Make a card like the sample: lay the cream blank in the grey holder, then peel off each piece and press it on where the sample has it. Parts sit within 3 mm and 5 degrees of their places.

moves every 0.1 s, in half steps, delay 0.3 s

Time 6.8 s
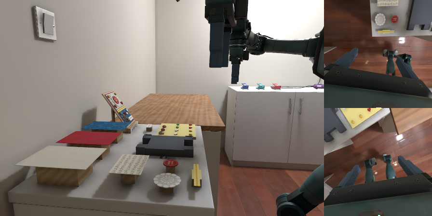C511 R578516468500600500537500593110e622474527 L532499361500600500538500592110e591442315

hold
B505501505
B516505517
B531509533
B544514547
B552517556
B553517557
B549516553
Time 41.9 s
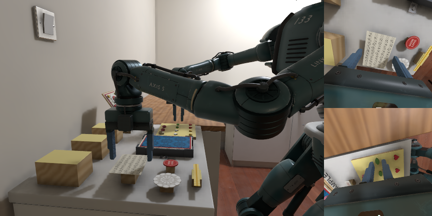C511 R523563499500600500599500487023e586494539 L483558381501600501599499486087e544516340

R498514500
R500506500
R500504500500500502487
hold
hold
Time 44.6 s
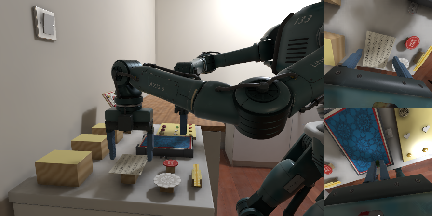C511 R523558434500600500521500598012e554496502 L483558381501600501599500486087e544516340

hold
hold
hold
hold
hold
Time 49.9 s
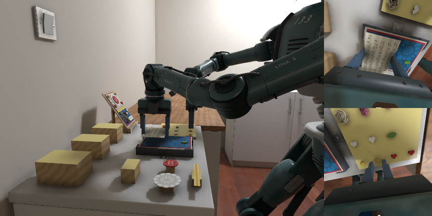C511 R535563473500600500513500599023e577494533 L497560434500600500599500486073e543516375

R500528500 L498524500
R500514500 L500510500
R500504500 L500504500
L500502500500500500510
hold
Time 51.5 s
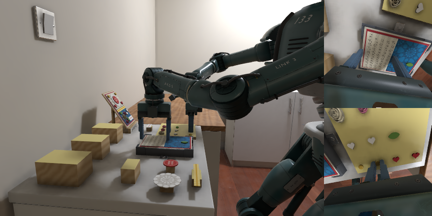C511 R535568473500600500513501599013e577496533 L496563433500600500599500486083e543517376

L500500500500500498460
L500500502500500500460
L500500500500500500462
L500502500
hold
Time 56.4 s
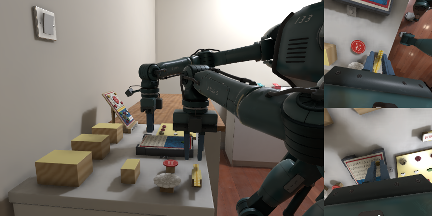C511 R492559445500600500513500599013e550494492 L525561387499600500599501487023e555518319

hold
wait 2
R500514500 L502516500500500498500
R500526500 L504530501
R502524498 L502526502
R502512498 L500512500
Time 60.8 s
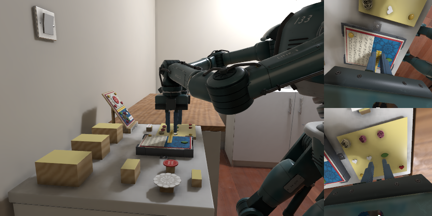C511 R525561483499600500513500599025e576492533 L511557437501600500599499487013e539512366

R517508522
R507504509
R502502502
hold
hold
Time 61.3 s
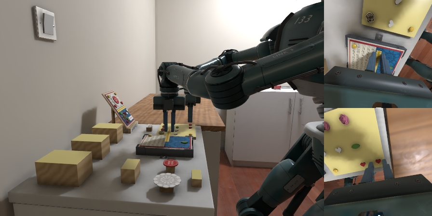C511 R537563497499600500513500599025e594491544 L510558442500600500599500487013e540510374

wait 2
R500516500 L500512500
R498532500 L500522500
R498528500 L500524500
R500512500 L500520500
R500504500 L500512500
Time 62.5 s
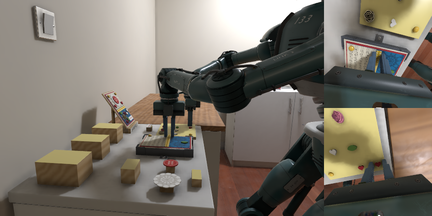C511 R537568497500600500513500599025e593493543 L510563442500600500599500487013e541513374

hold
R500504500500500500486
L498494500
L498490500
L500492500
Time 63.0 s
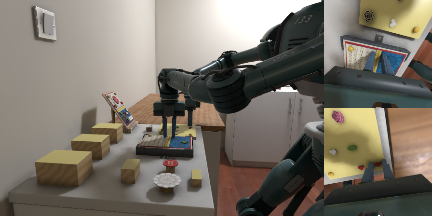C511 R537568497500600500513500599025e593493543 L510564442500600500599500487019e541513374

hold
hold
L500500500500500500488
hold
hold
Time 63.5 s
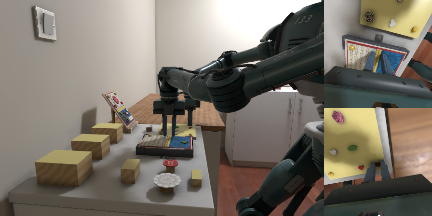C511 R537568497500600500513500599016e593493543 L510562442500600500599500487019e541512374

hold
hold
L498510500
L500516500
L500514502
L500506500
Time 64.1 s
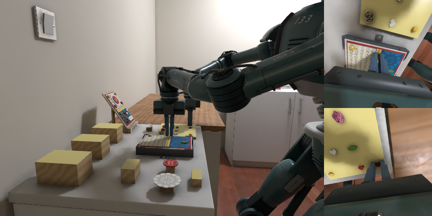C511 R537568497500600500513500599016e593493543 L510562442500600500599500487004e541512374

L500498498
L499492490
L493492463
L490498439
L492508453
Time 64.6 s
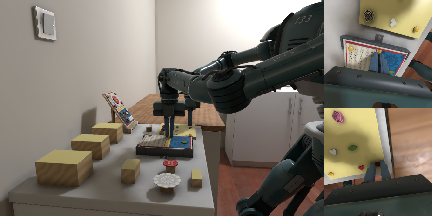C511 R537568497500600500513500599016e593493543 L510563441500600500599500487004e541513374

L498514482
hold
L500504500
L500496498
L499490490
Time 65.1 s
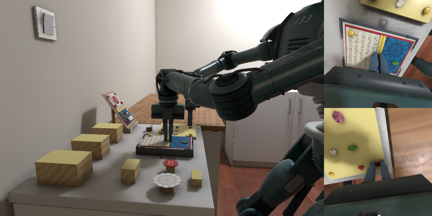C511 R537568497500600500513501599016e593493543 L509564432500600500599500487004e540515365

L493492463
L490500439e498498442
L492510453
L496512482
L500510498
hold
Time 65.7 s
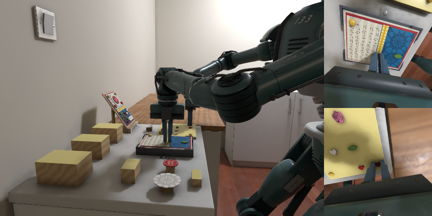C511 R537568497500600500513500599016e593493543 L508563425500600500599500487004e540514358

hold
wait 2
R492486485 L500498500
R479470466 L497490496
R457468433e435492468 L493478479
R441478407 L490468455
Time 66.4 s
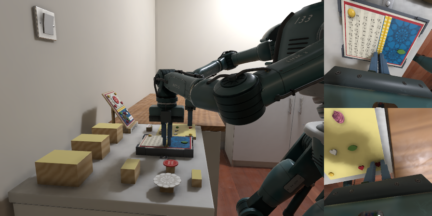C511 R537568497500600500513500599016e593493543 L507564422500600500599500487004e540514356

R433482390 L481466422
R433484390 L474466395
R433484390 L472466381
R433486392 L472466381
R435488396 L472468385
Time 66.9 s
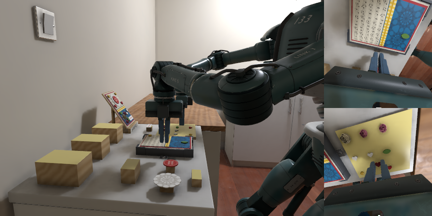C511 R524561475500600500513500599016e576493532 L504557410500600500599500487004e540512347

R440490401 L473474391
R456498427 L481488418
R472506455500500502500 L489502449
R485508482 L495506475
R493506493 L497504490
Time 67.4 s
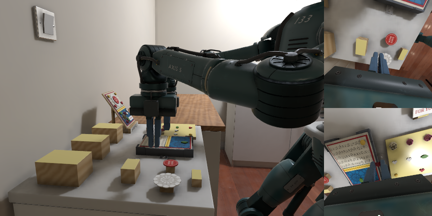C511 R507558447500600500513500599016e556494507 L497549379500600501599500487004e545507325

hold
hold
L500500500
hold
hold
R502514502
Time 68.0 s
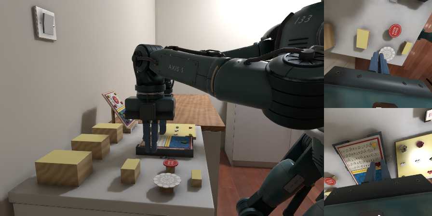C511 R504559443499600500513500599016e553495500 L496550374500600500599500487004e547506321

R502526502
R500522502
R498510500
hold
R500502500498500500510
R500500500498502500504
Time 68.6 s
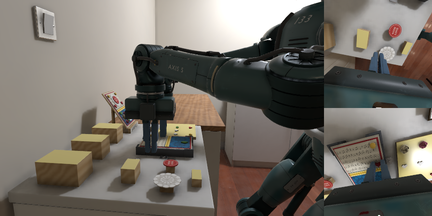C511 R505563444500600500513500599016e553496500 L496550374500600500599500487004e547506321

hold
hold
hold
R500494500
R500490500
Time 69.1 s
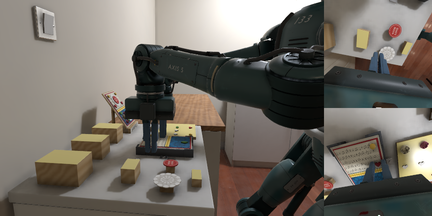C511 R504563444500600499514501599020e553497500 L496550374500600500599500487004e547506321

R500490500
hold
hold
R500500500500500500487
hold
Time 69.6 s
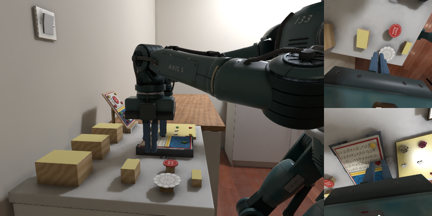C511 R504562444499600499514501599020e553496500 L496550374500600500599500487004e547506321

hold
hold
R500502500
R500506500
R500510500
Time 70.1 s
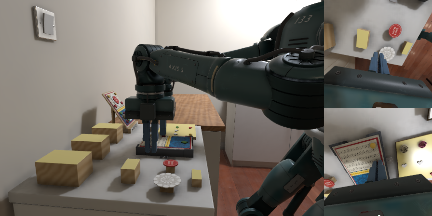C511 R504562444499600499514501599004e553496500 L496550374500600500599500487004e547506321

R500508500
hold
hold
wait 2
R500498500
R503490504
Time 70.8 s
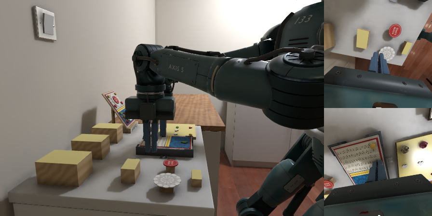C511 R504563444499600499514501599004e553496500 L496550374500600500599500487004e547506321

R515482518
R529480538500498500522
R552490568
R569502592
R579510604
R581510604
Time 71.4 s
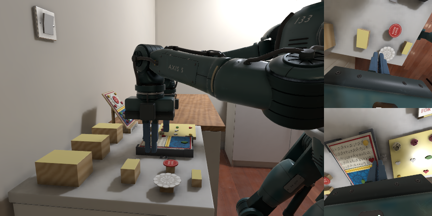C511 R509559449499600499513501599009e555495506 L496550374500600500599500487004e547506321

R578510600
R573510593
R554512569
R534512544
R517508522
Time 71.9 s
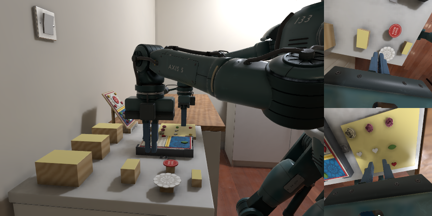C511 R529561476499600499513501599026e575493531 L496550374500600500599500487004e547506321

R505504509
R500502502
R500502500
hold
hold
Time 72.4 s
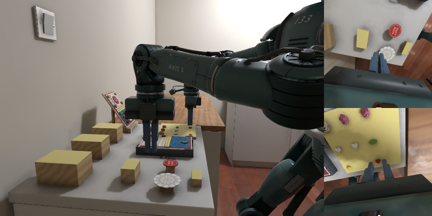C511 R535563485499600499513501599026e586493539 L496550374500600500599500487004e547506321

hold
R500516500
R500530500502500500500
R502526500
R500512500
hold
R500504500500500500485
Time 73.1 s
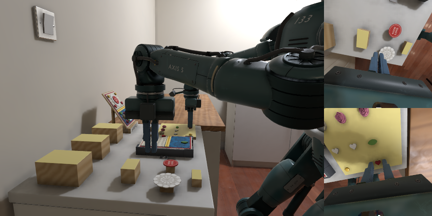C511 R535567485500600500513500599026e585494539 L496550374500600500599500487004e547506321

hold
hold
hold
R500502498
R494488487
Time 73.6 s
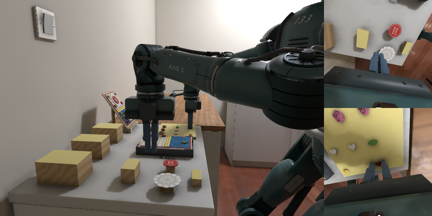C511 R535568485500600500513500599016e585494538 L496550374500600500599500487004e547506321

R484472468
R463470436e443492463
R447480410
R441486395
R441486393
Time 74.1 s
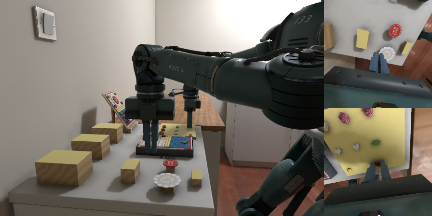C511 R534565482500600500513500599016e583494537 L496550375500600500599500487004e547506321

R441486395
R441486393
R441486393
R443486395
R444490401
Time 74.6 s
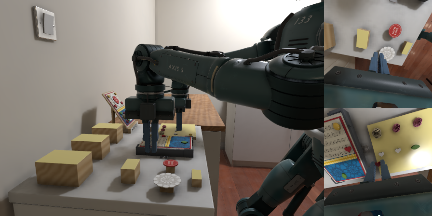C511 R519561455500600501513499599016e561495516 L496550374500600500599500487004e547506321

R449494408
R463502432
R476508459
R488510484
R495506493
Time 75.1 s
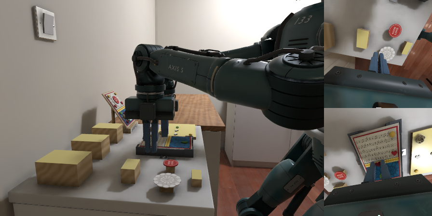C511 R505558428501600501513499599016e549495487 L496550374500600500599500487004e547506321

R498502498
hold
hold
hold
hold
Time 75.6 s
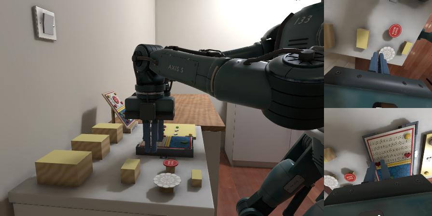C511 R501559422500600500513500599016e548495480 L496550374500600500599500487004e547506321

R500514500500502500500
R500526500498504500500
R502522500498504500500
R500510502500502500500
R500504500
R500502500500500500510
R500500500500500500505
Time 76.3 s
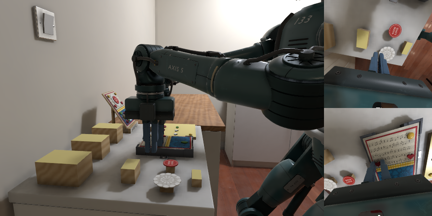C511 R502563422500600499515501599016e549497480 L496550374500600500599500487004e547506321

hold
R500494500
R500490500
R500490500
hold
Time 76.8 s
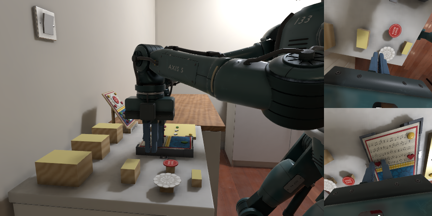C511 R502563422500600500515500599021e549498480 L496550374500600500599500487004e547506321

hold
R500500500500500500486
hold
hold
hold
hold
